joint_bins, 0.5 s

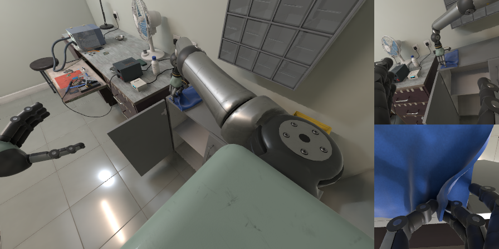R joints 93 16 122 32 72 26 128, 664 -504 829, 5 0 -100, 0 100 0, 1, tips 0 -6 143, 23 57 147, 0 12 148, -23 10 147. L joints 32 46 -20 117 -49 19 128, 528 50 1088, 22 -97 -8, -89 -16 -43, 126, tips 0 76 145, 23 -74 147, 0 -74 147, -23 -74 147. Torso joints 671. Camera 110 -53 1392, 45 -44 -78, -69 -72 0

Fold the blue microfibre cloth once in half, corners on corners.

127 133 132 122 127 132 128 0 128 128 128 128 128 128 128 128 128 128 128 128 128 128 128 128 128 128 128 255 128 128 128 128 128 128 128 128 128 128 128 128 128
